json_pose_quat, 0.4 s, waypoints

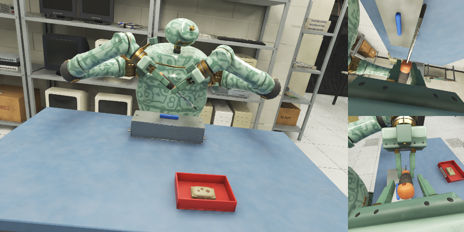R 465 -36 243, 8 81 -58, 99 1 15, 59. L 469 4 218, -8 -73 -68, 99 -10 0, 27. Base. Camera 1376 -26 463, -93 4 -36, 0 99 12
{"right": {"position": [0.465, -0.036, 0.243], "rotation": [0.275, -0.600, -0.656, -0.367], "gripper": 0.059}, "left": {"position": [0.469, 0.004, 0.218], "rotation": [0.269, 0.679, 0.613, -0.300], "gripper": 0.027}, "base": [0.000, 0.000, 0.000]}

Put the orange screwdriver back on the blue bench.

{"right": {"position": [0.459, -0.106, 0.287], "rotation": [0.274, -0.600, -0.656, -0.367]}, "left": {"position": [0.472, 0.015, 0.216], "rotation": [0.266, 0.665, 0.632, -0.295], "gripper": 0.017}}
